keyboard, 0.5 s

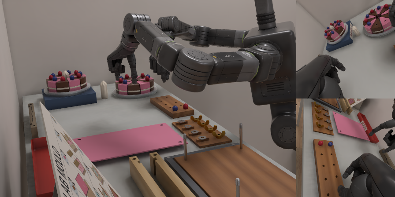R 42 371 1563, -2 100 1, -37 0 -93, 8, tips 16 31 124, 16 64 125, 6 43 72, -10 40 65, -21 39 59. L -103 324 1395, 0 100 0, 67 0 -74, 53, tips 15 -1 124, 15 -93 125, 6 -44 74, -10 -40 66, -21 -39 59. Base. Camera 1337, -2 28 96, 100 7 0

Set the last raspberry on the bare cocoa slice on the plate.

R> d48 f22 s114 q7 l1 z8
